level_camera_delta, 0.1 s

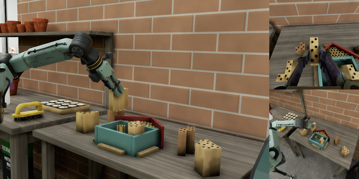R -72 168 1148, 48 71 51, 72 1 -70, 26. Base. Camera 360, 0 14 99, 100 -3 0

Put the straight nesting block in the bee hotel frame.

R497510453500496500492 B500500500
